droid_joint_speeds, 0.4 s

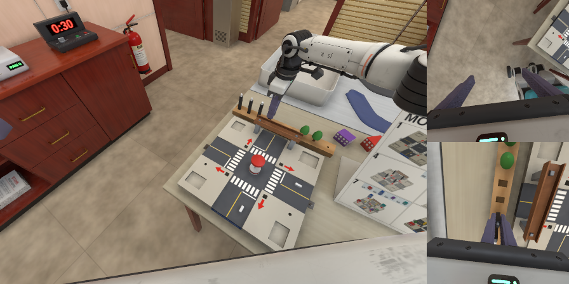R joints 86 30 -102 50 -84 77 -29, 611 -297 865, 0 0 -100, -75 66 0, 12. L joints -8 123 32 112 129 -95 36, 340 334 1163, 0 0 -100, 0 -100 0, 128. Torso joints 384. Base. Camera 144 -9 1344, 60 -8 -80, -13 -99 0

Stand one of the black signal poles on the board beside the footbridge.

[0.03, 0.01, 0.01, 0.03, 0.00, 0.03, 0.01, 1.00, 0.00, 0.00, 0.00, 0.00, 0.00, 0.00, 0.00, 0.00, 0.000, 0.000, 0.000, 0.000]
